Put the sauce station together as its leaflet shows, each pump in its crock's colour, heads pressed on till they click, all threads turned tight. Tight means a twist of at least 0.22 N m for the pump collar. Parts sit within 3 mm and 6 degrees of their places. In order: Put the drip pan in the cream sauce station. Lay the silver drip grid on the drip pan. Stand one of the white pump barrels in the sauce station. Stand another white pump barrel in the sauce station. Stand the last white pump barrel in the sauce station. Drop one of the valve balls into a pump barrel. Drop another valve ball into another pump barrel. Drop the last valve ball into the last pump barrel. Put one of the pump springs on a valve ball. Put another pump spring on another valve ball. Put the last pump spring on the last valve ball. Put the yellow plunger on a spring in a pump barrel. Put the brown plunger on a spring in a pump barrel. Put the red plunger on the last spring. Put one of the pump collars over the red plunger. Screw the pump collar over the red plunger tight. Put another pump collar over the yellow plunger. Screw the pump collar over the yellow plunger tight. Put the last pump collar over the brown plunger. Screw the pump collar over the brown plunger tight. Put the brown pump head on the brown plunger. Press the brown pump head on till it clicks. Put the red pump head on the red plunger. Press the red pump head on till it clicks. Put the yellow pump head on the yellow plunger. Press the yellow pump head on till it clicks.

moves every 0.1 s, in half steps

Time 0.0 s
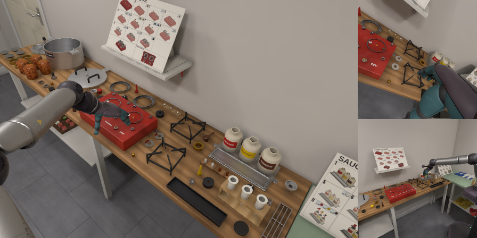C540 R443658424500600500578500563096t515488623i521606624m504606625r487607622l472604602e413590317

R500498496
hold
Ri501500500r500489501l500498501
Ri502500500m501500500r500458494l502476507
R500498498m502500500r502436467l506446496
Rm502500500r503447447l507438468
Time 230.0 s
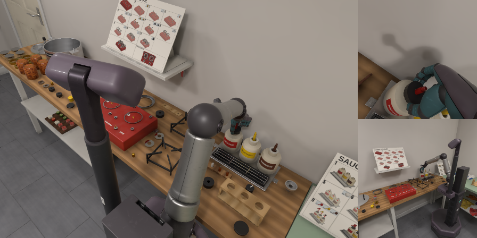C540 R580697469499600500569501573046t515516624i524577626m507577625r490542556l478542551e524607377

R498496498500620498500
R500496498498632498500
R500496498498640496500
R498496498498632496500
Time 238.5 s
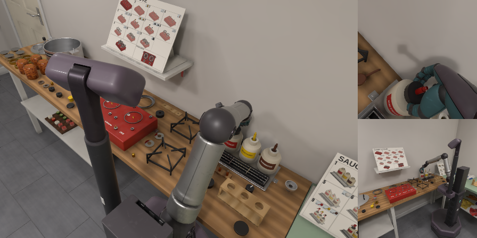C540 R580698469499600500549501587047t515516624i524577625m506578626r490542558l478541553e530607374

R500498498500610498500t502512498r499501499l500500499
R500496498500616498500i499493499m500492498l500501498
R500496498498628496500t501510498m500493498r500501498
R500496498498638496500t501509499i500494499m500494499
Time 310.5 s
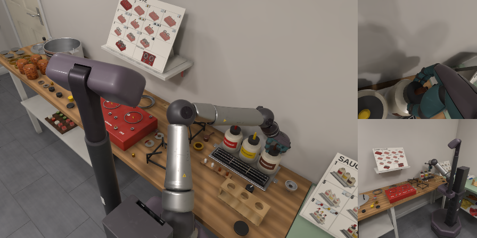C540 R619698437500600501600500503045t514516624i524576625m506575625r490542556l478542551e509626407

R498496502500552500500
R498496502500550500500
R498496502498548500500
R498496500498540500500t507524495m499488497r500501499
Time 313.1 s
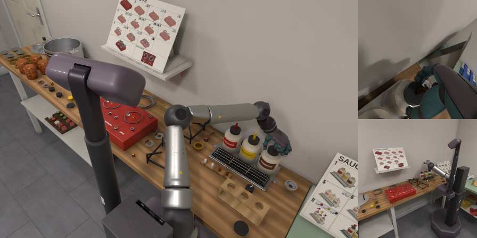C540 R619698437500600500595500470061t515509624i524584626m507585625r490539564l479540557e506640417

Rl500500502
R500498496
hold
hold
R500488498l501499501
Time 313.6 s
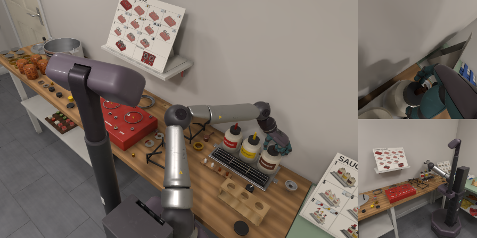C540 R619698437500600500595500470061t515509624i524584626m507585625r490540566l478540559e507639417

R500478498
R500468498
R500466496
R500474496
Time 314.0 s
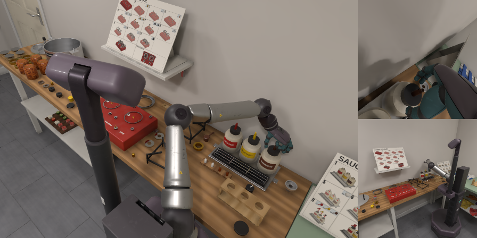C540 R619693437500600500595500470061t515509624i524584626m507585625r490540566l479539560e507638416

hold
hold
hold
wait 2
Rt500498500i498503500m499495498
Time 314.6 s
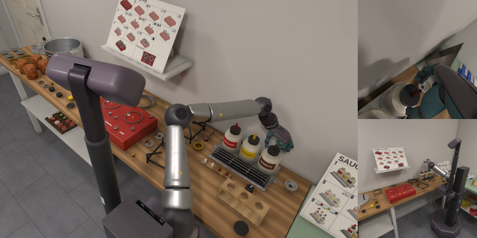C540 R619692437500600500595500470061t515509624i524584626m507585625r490540566l479539560e507637416

Rt500492501i496510501m498479489
Rt500484500i493517499m499465472
Rt500482499i493517498m500466457
Rt501487498
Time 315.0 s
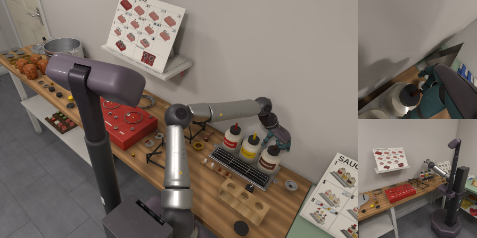C540 R619692437500600500595500470068t515492624i517603625m506547590r490540566l479539560e507637416

Rm501493480
Rm500498493
Rt500499500m500499494
R500496496500498500500t500505501i500495501
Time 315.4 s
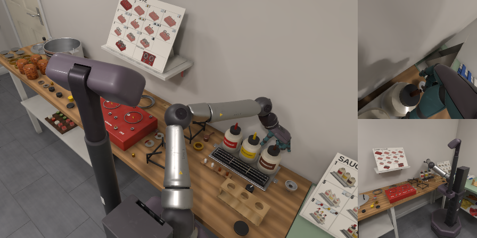C540 R619692437500600500595500470072t516488623i515605624m506543577r490540566l479539560e507637416

R498478498500490500500t500511501i500489501m500500497
R494454502500480500500t500513501i500488501
R481428511502466500500t500512500i500487500
R467412520502456500500i500487500
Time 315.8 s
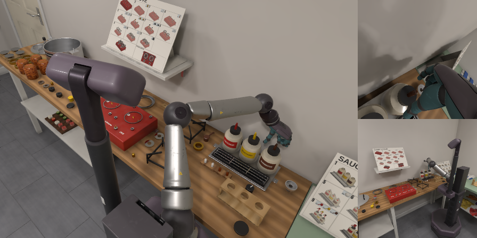C540 R618687438500600500598500478053t516500626i515592625m506543574r490540566l479539560e506633413

R448410531500450500500i500487500
R435418540500448500500t499502498i499489500e460440439
R422432551500448500500t499511500i499495500
R414446556500448500500t500508500i499500500
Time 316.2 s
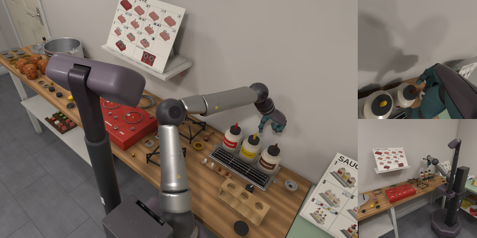C540 R607673445500600500600500509036t515510624i515578625m506543574r490540566l479539560e500623403

R408462558500448500500t501507500i501494500m500500499r500500499l500500499
R404474560500448500500t500502500i500498500m500501500r501500500l500501500
R402488562500446500500t500503500r500500501
R402496564502446500500t500504500m500500501r500500501e473470452
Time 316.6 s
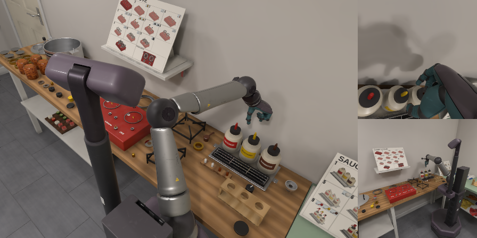C540 R592669455501600500593499537031t515514624i515576625m506544574r490540566l479539560e494616394

R402508564502446500500t501507499i501493499m500500499r499500499l500500499
R404518562500448502500t500502500i501500500m500499500r500500499l500499500
R406530562500448502500i500501500
R408538558500448500500m500500501
